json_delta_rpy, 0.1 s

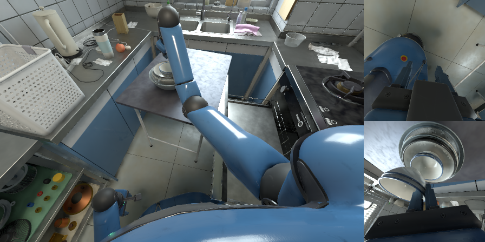R 779 -120 544, 59 -1 -81, -49 79 -37, 12. L 230 222 127, 2 0 -100, 97 -26 2, 60. Base. Head -15 53. Camera 103 -19 878, 58 -16 -80, -26 -97 0

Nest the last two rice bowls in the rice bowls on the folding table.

{"right": {"position": {"x": 0.1, "y": 10.4, "z": -0.9}, "grip": 0.00}}
